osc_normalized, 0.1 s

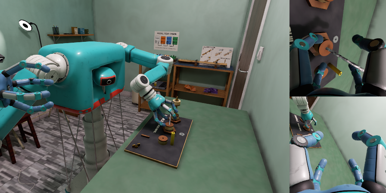R 237 -442 328, 72 69 -7, 69 -72 -1, 76, tips 0 -45 123, 44 0 123, 0 44 123, -44 0 123. L 469 -24 88, 71 8 -70, 42 76 50, 77, tips 0 45 123, 45 0 123, 0 -45 123, -44 0 123. Base. Camera 603 -716 469, -33 87 -37, 93 37 3

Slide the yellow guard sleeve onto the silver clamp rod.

[0.000, 0.000, 0.000, 0.000, 0.000, 0.000, -0.20, 0.000, 0.000, 0.000, 0.000, 0.000, 0.000, 0.000, 0.000, 0.000, 0.000, 0.000, 0.000, -0.059, -0.033, 0.119, 0.000, 0.000, 0.000, -0.22, 0.000, 0.000, 0.000, 0.000, 0.000, 0.000, 0.000, 0.000, 0.000, 0.000, 0.000, 0.000, 0.000, 0.000, 0.000]
